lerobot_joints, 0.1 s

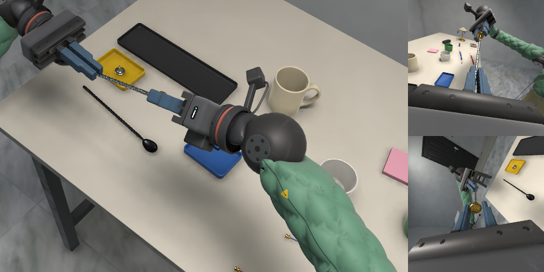R joints -55 100 70 115 -46 36 -162, 729 -370 304, 55 76 -33, 34 -57 -75, 27. L joints 68 -3 -34 65 -61 91 -57, 822 -240 254, -58 -81 -13, -81 58 0, 6. Torso joints 466. Camera 238 -400 922, 57 -5 -82, 4 -100 9
{"right_j1.pos": -54.8, "right_j2.pos": 99.7, "right_j3.pos": 70.1, "right_j4.pos": 114.7, "right_j5.pos": -46.2, "right_j6.pos": 35.9, "right_j7.pos": -162.0, "right_grip.pos": 25, "left_j1.pos": 68.2, "left_j2.pos": -3.2, "left_j3.pos": -34.4, "left_j4.pos": 64.6, "left_j5.pos": -61.2, "left_j6.pos": 90.9, "left_j7.pos": -57.4, "left_grip.pos": 5, "t1.pos": 466.3}

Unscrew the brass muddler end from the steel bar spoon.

{"right_j1.pos": -54.7, "right_j2.pos": 99.7, "right_j3.pos": 70.0, "right_j4.pos": 114.7, "right_j5.pos": -46.2, "right_j6.pos": 36.0, "right_j7.pos": -161.6, "right_grip.pos": 31, "left_j1.pos": 68.1, "left_j2.pos": -3.2, "left_j3.pos": -34.2, "left_j4.pos": 64.4, "left_j5.pos": -61.0, "left_j6.pos": 91.0, "left_j7.pos": -57.6, "left_grip.pos": 0, "t1.pos": 466.4}
